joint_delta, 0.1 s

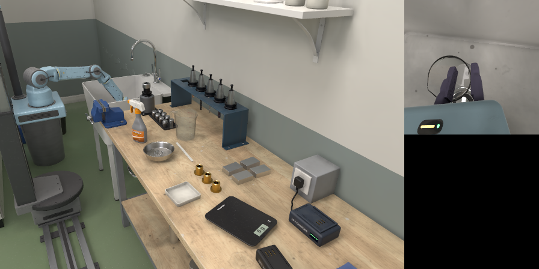R joints -22 92 -19 62 147 28 33, 768 170 632, 69 24 -68, 33 -94 0, 27. Torso joints 564. Base. Camera -29 -2187 1693, 46 76 -46, 86 -51 2

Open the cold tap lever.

R499481501521494504499500 B500500500
